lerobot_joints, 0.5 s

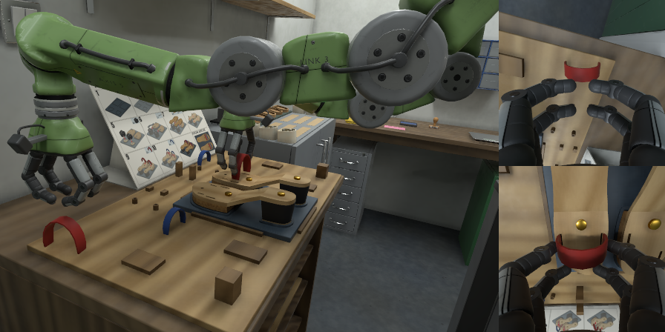R joints -18 -5 57 60 123 144 51, 499 -62 88, 0 1 -100, 0 100 1, 61, tips 18 -38 147, 18 39 147, -18 23 145, -18 -24 145. L joints 11 33 34 33 137 124 -42, 640 306 94, 0 0 -100, 98 20 0, 14, tips 19 15 131, 18 -15 130, -18 -15 131, -18 15 131. Torso joints 780. Base. Camera 155 671 365, 36 -87 -33, -91 -41 7
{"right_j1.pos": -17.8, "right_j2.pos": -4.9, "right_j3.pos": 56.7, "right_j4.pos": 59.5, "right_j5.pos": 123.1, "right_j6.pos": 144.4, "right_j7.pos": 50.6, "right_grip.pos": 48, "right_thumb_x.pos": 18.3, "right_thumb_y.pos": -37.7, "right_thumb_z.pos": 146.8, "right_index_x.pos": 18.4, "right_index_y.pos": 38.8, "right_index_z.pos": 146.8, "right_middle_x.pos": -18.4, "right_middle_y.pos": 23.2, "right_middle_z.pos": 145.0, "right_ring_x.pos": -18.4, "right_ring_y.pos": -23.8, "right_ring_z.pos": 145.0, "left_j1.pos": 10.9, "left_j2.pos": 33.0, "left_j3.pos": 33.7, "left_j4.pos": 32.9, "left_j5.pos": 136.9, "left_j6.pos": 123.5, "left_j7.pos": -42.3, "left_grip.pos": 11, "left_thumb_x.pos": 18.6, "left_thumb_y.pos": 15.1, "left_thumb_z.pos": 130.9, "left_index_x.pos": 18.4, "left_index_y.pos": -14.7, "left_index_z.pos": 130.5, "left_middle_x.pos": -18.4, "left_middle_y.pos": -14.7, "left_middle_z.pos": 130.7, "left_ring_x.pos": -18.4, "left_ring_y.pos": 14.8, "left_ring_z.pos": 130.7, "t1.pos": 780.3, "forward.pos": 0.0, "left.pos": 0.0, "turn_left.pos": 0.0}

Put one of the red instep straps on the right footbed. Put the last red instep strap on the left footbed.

{"right_j1.pos": -17.7, "right_j2.pos": -4.9, "right_j3.pos": 56.5, "right_j4.pos": 59.6, "right_j5.pos": 123.2, "right_j6.pos": 144.3, "right_j7.pos": 50.7, "right_grip.pos": 36, "right_thumb_x.pos": 18.3, "right_thumb_y.pos": -26.0, "right_thumb_z.pos": 145.3, "right_index_x.pos": 18.4, "right_index_y.pos": 22.7, "right_index_z.pos": 144.8, "right_middle_x.pos": -18.4, "right_middle_y.pos": 22.1, "right_middle_z.pos": 145.0, "right_ring_x.pos": -18.4, "right_ring_y.pos": -22.8, "right_ring_z.pos": 145.0, "left_j1.pos": 10.9, "left_j2.pos": 33.0, "left_j3.pos": 33.7, "left_j4.pos": 32.9, "left_j5.pos": 136.9, "left_j6.pos": 123.5, "left_j7.pos": -42.3, "left_grip.pos": 36, "left_thumb_x.pos": 18.6, "left_thumb_y.pos": 39.3, "left_thumb_z.pos": 145.1, "left_index_x.pos": 18.4, "left_index_y.pos": -40.3, "left_index_z.pos": 145.2, "left_middle_x.pos": -18.4, "left_middle_y.pos": -40.4, "left_middle_z.pos": 145.3, "left_ring_x.pos": -18.4, "left_ring_y.pos": 40.4, "left_ring_z.pos": 145.4, "t1.pos": 780.4, "forward.pos": 0.0, "left.pos": 0.0, "turn_left.pos": 0.0}
